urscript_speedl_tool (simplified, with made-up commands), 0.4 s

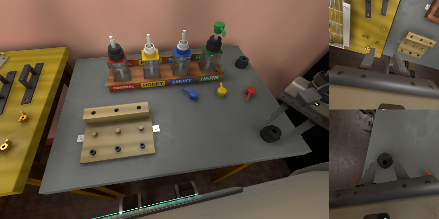R 304 354 182, -16 98 -13, -62 0 79, 44. L -354 137 175, 0 100 0, 98 0 22, 45. Base. Head -11 56. Camera 1210, 0 83 56, 100 0 0

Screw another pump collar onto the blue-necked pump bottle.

right: speedl(in_tool([-0.003, 0.001, 0.010, 0.00, 0.00, 0.00]), a=5)
right: rq_move(153)
left: speedl(in_tool([-0.003, -0.003, 0.000, 0.00, 0.00, 0.00]), a=5)
left: rq_move(151)
set_base([0.000, 0.000, 0.000])
set_head([0.00, 0.00])
